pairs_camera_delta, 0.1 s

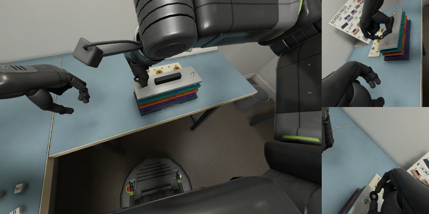R -70 -87 342, -5 48 87, -50 -77 40, 8, tips 17 30 107, 18 62 108, 6 44 65, -10 42 58, -22 41 53. L -226 -9 285, -5 49 87, -49 75 -45, 27, tips 15 -26 124, 24 -68 125, 7 -67 125, -10 -41 66, -21 -39 59. Base. Camera 400, 5 -48 -87

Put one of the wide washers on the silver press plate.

R: position x=+0 y=+7 z=+11 grip=-8 thumb thumb_x=+0 thumb_y=+3 thumb_z=-2 index index_x=+1 index_y=-5 index_z=-3 middle middle_x=+0 middle_y=+0 middle_z=+0 ring ring_x=+0 ring_y=+0 ring_z=+0 little little_x=+0 little_y=+0 little_z=+0 | L: position x=+0 y=+0 z=+0 grip=+1 thumb thumb_x=+0 thumb_y=+0 thumb_z=+0 index index_x=+0 index_y=-1 index_z=+0 middle middle_x=+0 middle_y=-1 middle_z=+0 ring ring_x=+0 ring_y=+0 ring_z=+0 little little_x=+0 little_y=+0 little_z=+0 | base forward=+0 left=+0 turn_left=+0.0
